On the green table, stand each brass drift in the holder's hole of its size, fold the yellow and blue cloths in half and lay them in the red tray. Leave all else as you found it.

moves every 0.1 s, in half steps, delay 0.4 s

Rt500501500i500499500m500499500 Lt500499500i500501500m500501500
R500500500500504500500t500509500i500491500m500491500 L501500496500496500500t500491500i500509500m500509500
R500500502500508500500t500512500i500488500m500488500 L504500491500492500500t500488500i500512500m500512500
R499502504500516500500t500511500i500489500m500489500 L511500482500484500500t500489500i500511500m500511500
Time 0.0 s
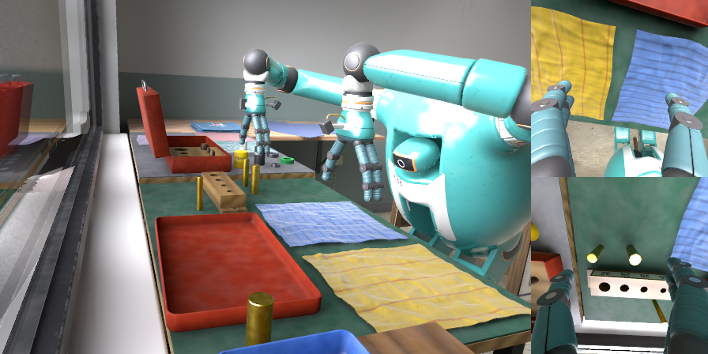C514 R497549546500600500547500412126t500425646i512574647m488574647e521502616 L549549450501600500454501589126t500575645i512426647m488426647e607501404

R498502508500526500500t500508499i500490499m500490499 L517500471500476500500t500492500i500511500m500511500
R498502510500534500500t500507500i500489500m500489500 L522500462500468500500t500493500i500511500m500511500
R498502510500536500500t500506500i500489500m500489500 L523502458500464500500t500494500i500511500m500511500
R498502508500538500500t500506500i500488500m500488500 L523500456500462500500t500494500i500511500m500511500
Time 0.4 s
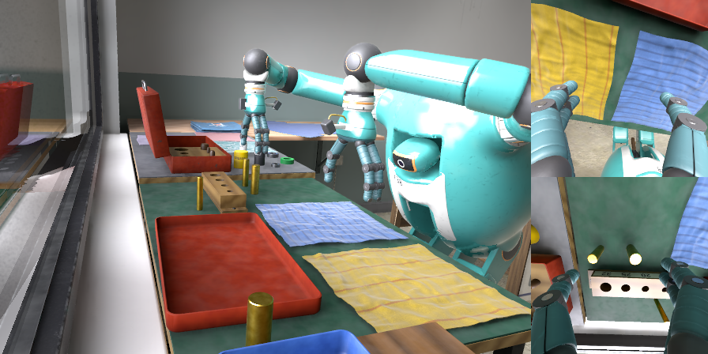C514 R496549547500600500543500410112t500435646i512564647m488564647e521501616 L550549449501600500450501587112t500565646i512436647m488436647e608501403

R498502508500538500500t500507500i500489500m500489500 L523500456500462500500t500493500i500511500m500511500
R498502510500538500500t500508500i500489500m500489500 L525500457500462500500t500493500i500511500m500511500
R498502510500538500500t500508500i500488500m500488500 L525500459500462500500t500492500i500511500m500511500
R498502510500538500500t500509500i500488500m500488500 L523500458500462500500t500492500i500505500m500505500
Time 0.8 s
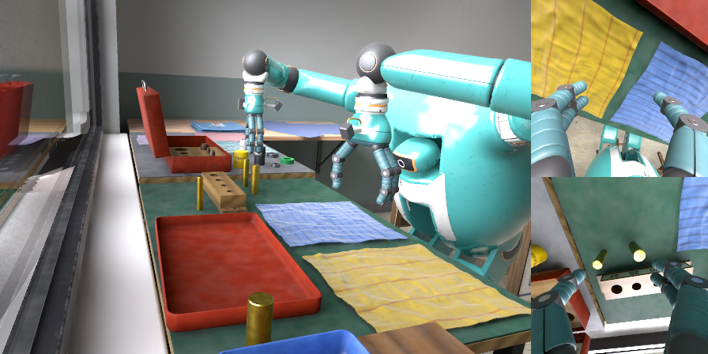C514 R496549549500600500519500402091t500443646i512551647m488551647e522501618 L554549441501600500430501572091t500557646i512449647m488448647e615500400

R498504510500538500500t500509500i500490500m500490500 L523502456500462500500t500491500i500505500m500505500
R498504510500538500500t500509500i500495500m500495500 L525502457500462500500t500491500
R498502510500538500500t500510500i500496500m500496500 L525500457500460500500t500491500
R498500510500538500500t500504500i500499500m500499500 L523500456500460500500t500495499i500507499m500507499
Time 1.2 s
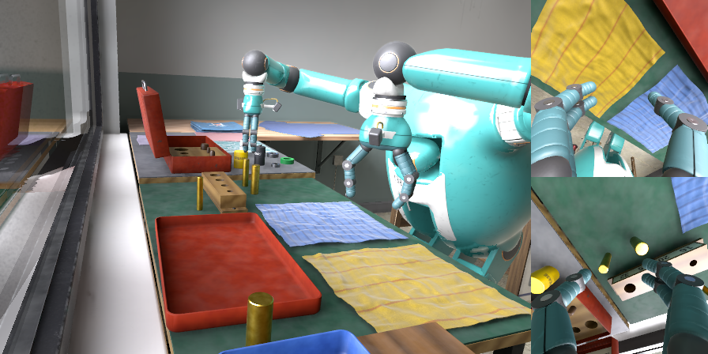C514 R495550551500600500491500400069t500452646i512538647m488538647e523501619 L559549431500600500413500549071t500549646i512461647m488461647e624499397

R498502510500538500500t500506499i500493499m500493499 L523500456500462500500i500501500m500501500
R498502510500538500500t500504500i500499500m500499500 L523500456500462500500t500494499i500505499m500505499
R498502510500538500500t500505500e508488508 L523500456500462500500t500499500i500498500m500498500
R498504510500538500500t500507499i500497499m500497499e508490508 L525502457500462500500e535486500
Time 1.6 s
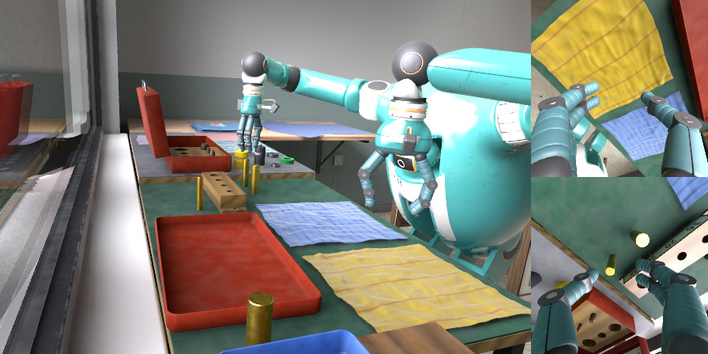C514 R495550553500600500463500407051t500463646i512530647m488530647e524501621 L564549422500600500402500522057t500538646i512464647m488464647e633498395

R498502510500538500500t500502500i500501500m500501500 L525502457500464500500
R497502512500538500500 L523498456500462500500
R498504510500538500500 L523500458500462500500
R498504510500538500500 L525500459500462500500
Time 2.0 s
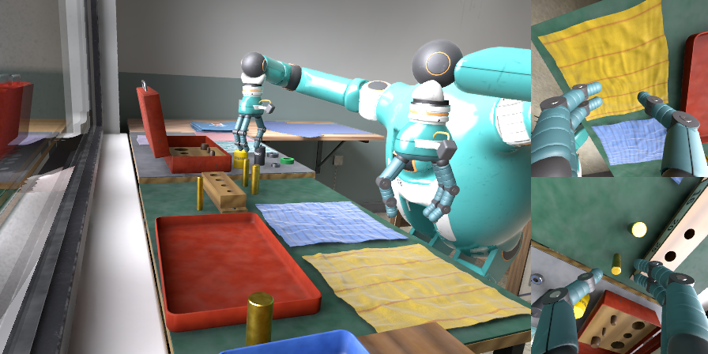C514 R494551555500600500438500422044t500468646i512528647m488528647e525499622 L569550412500600500400500493050t500534645i512467646m488467646e641497394

R498504510500538500500 L525500457500462500500
R498508510500532500500 L523500458500464500500
R498514508500526500500 L522500460500466500500
R499516504500518500500 L518502469500474500500
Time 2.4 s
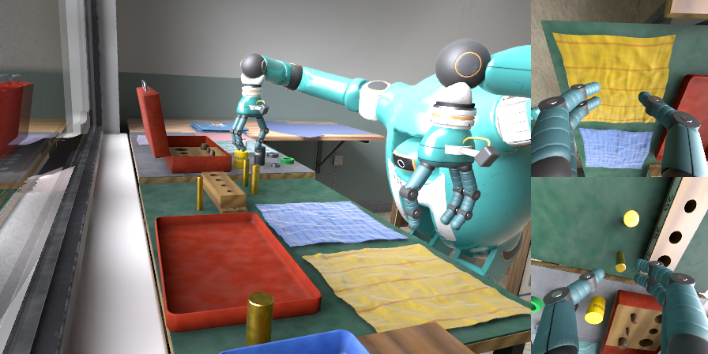C514 R494551557500600500418500443042t500470646i512528647m488528647e527499624 L575550403500600500406500465053t500536645i512466646m488466646e649495394

R500512502 L511502480500482500500
L505500489498490500500
hold
L500500500500500500500
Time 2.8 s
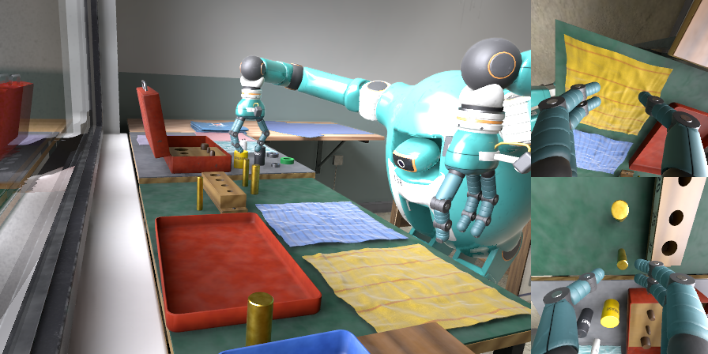C514 R494554559500600500407500463042t500470646i512529647m488529647e528499625 L580550394500600500419500442053t500536645i512466646m488466646e654494395

hold
Rt500501500i500499500m500499500
R499506498t500505500i500495500m500495500
R499514498
R498530500t500505500i500495500m500495500
R496544499500500502500t500505500i500495500m500495500
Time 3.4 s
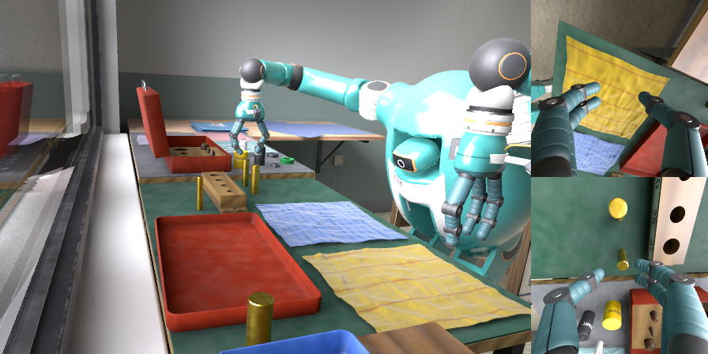C514 R493555559500600500407500464042t500470646i512529647m488529647e528499625 L581550392500600500423500437053t500536645i512466646m488466646e656494395

R496544499t500505500i500495500m500495500
R500532500t500505500i500495500m500495500
R500518500t500505500i500495500m500495500
Rt500505500i500495500m500495500
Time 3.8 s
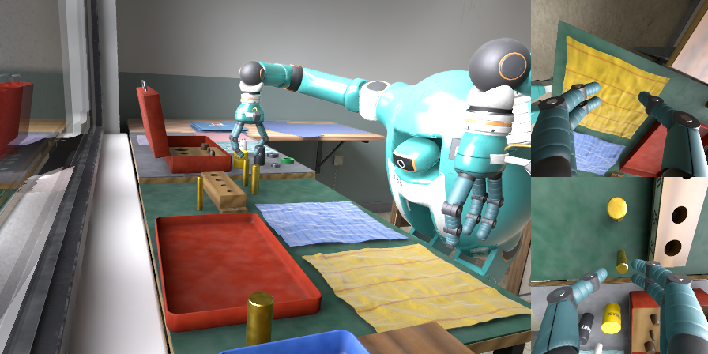C514 R493558559500600500407500464033t500474646i512524647m488524647e527500625 L581550392500600500423500437053t500536645i512466646m488466646e656494395

R500502500t500505500i500495500m500495500
Rt500505500i500495500m500495500
Rt500505500i500495500m500495500
Rt500500499i500495500m500500499
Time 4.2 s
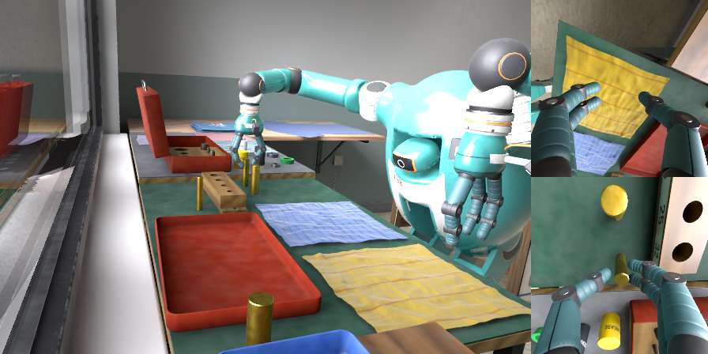C514 R493565559500600500407500464022t500480646i512519647m488519647e527502625 L581550392500600500423500437053t500536645i512466646m488466646e656494395

Rt500499500i500495500
R500500500t500503499i500499499m500497499
Rt500510497i500496498m500492498
Rt500514495i500494497m500489497
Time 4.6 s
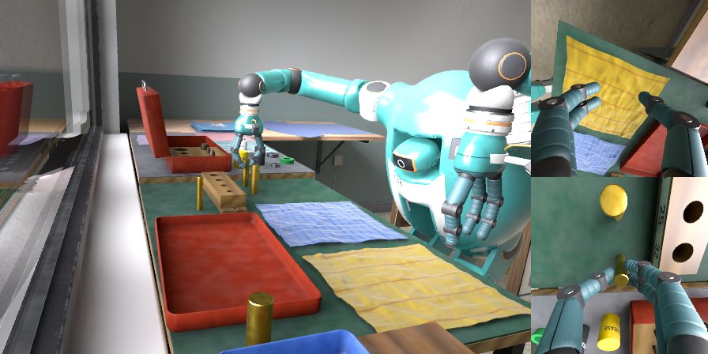C514 R493565559500600500407499464013t500485646i512513647m488515647e527502625 L581550392500600500423500437053t500536645i512466646m488466646e656494395

Ri500493497
hold
Rm500489496
R500490500i500493497m500488496
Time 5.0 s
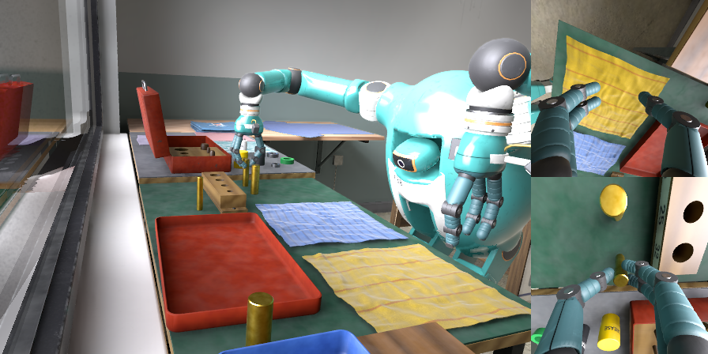C514 R493565559500600500407500464011t500485646i512511647m488515647e527502625 L581550392500600500423500437053t500536645i512466646m488466646e656494395

R500476500
R499450498t500512495
R499424496t500513494m500487495
R492422473t500513494m500485494
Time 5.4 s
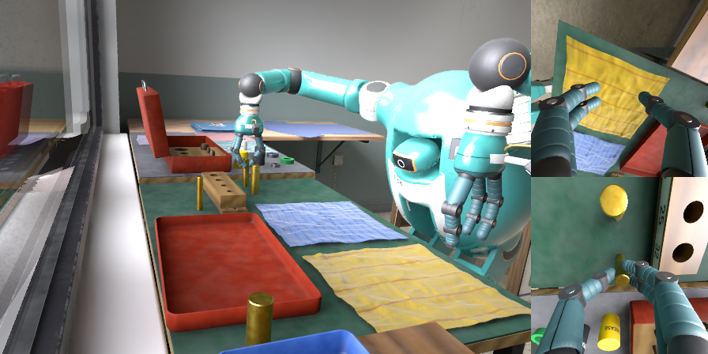C514 R493565559500600500407500464009t500487645i512510646m488515647e527502625 L581550392500600500423500437053t500536645i512466646m488466646e656494395

R482446438t500514494m500483493e463498440
R473472409i500498500m500482493
R468488397i500499500
R468498395m500482492
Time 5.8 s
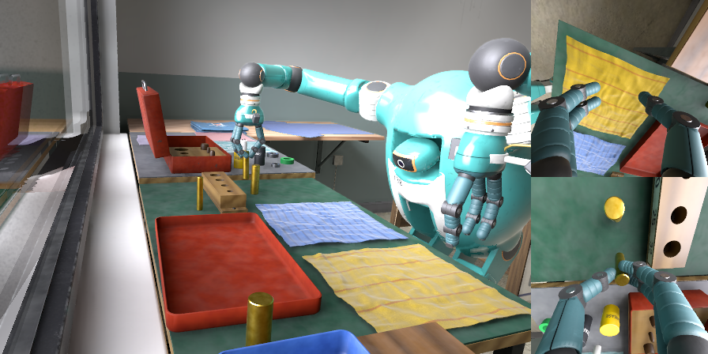C514 R493555558500600500407499464007t500487645i512506644m488516648e527500625 L581550392500600500423500437053t500536645i512466646m488466646e656494395

R470500394
R473506407
R479514427
R486516455
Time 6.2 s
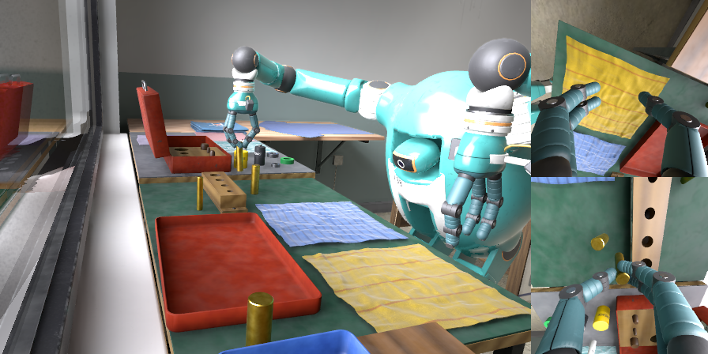C514 R487548541500600500407500464006t500488645i512506644m488516648e518502609 L581550392500600500423500437053t500536645i512466646m488466646e656494395

R494512482
hold
hold
hold
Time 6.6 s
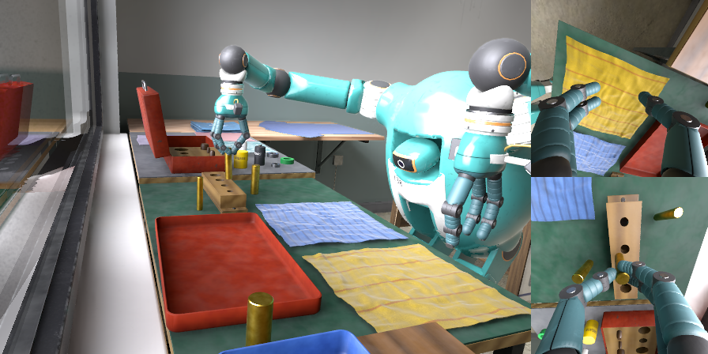C514 R482550521500600500407500464006t500488645i512506644m488516648e512505588 L581550392500600500423500437053t500536645i512466646m488466646e656494395

Ri500500501m500481492
R501502502501502504500
R501506502502502509500
R502510500502500509500
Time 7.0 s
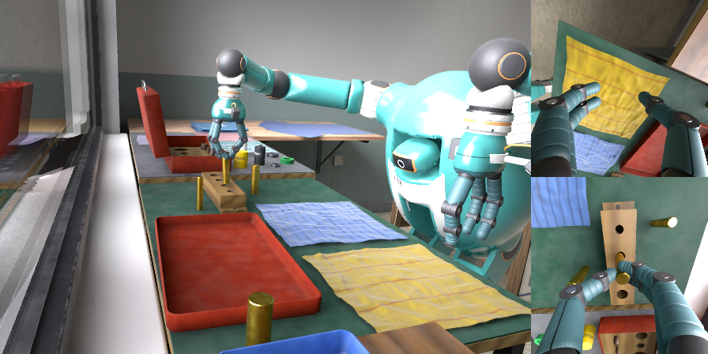C514 R481551519500600500407500464006t500488645i512506644m488516648e511506586 L581550392500600500423500437053t500536645i512466646m488466646e656494395

R500510500
R500510500
R500514502
R500498502
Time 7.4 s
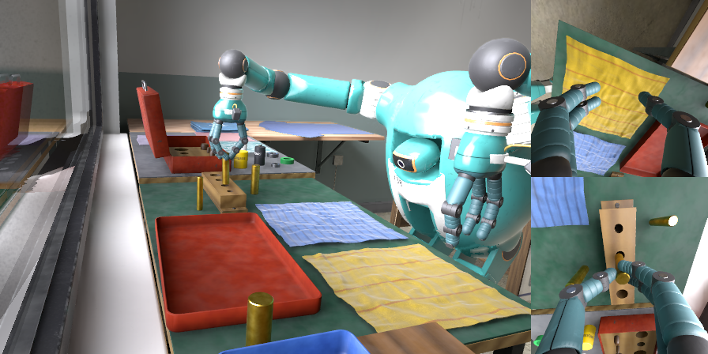C514 R481552519497600501406497465006t500488645i512506645m488516648e511506587 L581550392500600500423500437053t500536645i512466646m488466646e656494395

Ri500500499m500483493
hold
Rm500481491
hold
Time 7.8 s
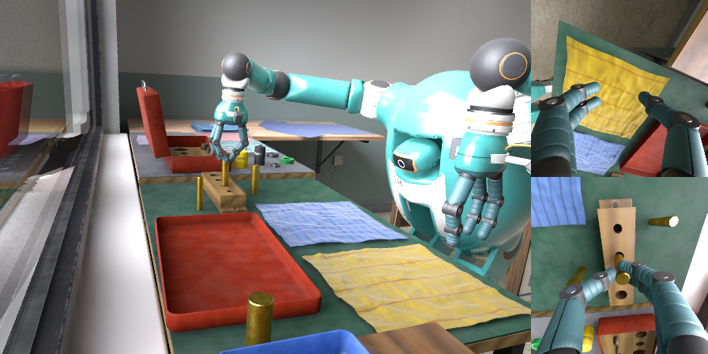C514 R481553519494600500407495465006t500488645i512506645m488516647e512506587 L581550392500600500423500437053t500536645i512466646m488466646e656494395

hold
R500494500
R500488500
R500486500
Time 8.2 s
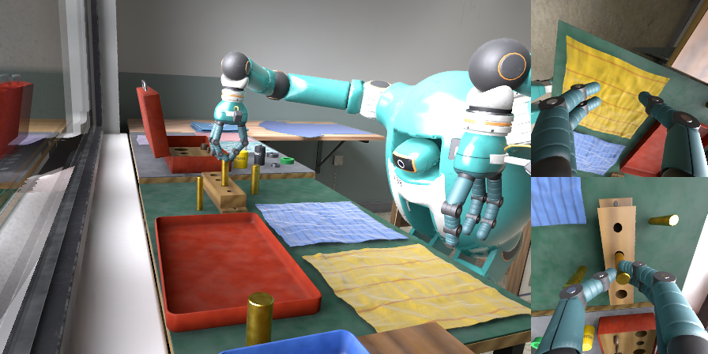C514 R481553519495600501407495465006t500489645i512507645m488517648e511506587 L581550392500600500423500437053t500536645i512466646m488466646e656494395

R500488500
R500492500
hold
hold
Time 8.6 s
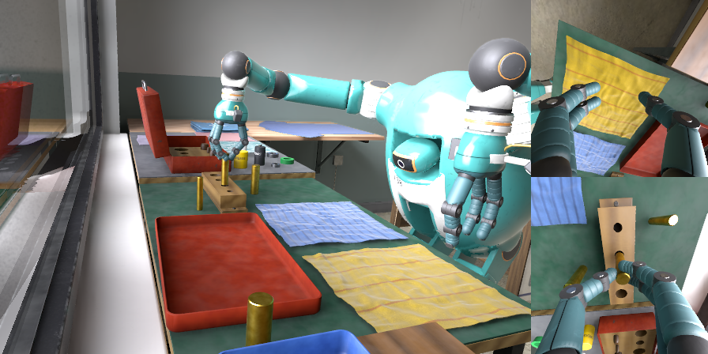C514 R481552519495600501407495465006t500489645i512507645m488517647e512506587 L581550392500600500423500437053t500536645i512466646m488466646e656494395

hold
R500504500
R500508500t500512495i500500501
R500510500502500499500
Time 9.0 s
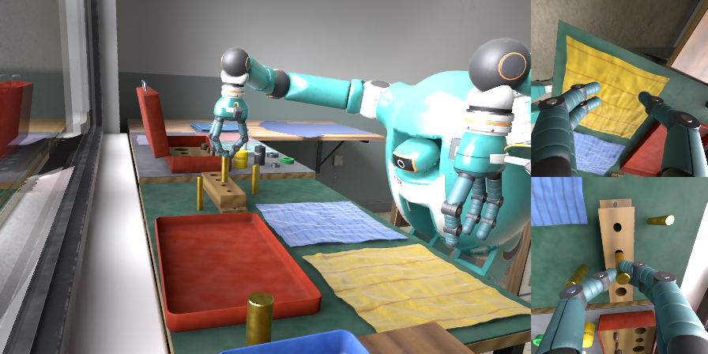C514 R481550519495600501406495465006t500489645i512507645m488517647e512505587 L581550392500600500423500437053t500536645i512466646m488466646e656494395

R500510498
R500510498m500479491
R500510500
R500514500
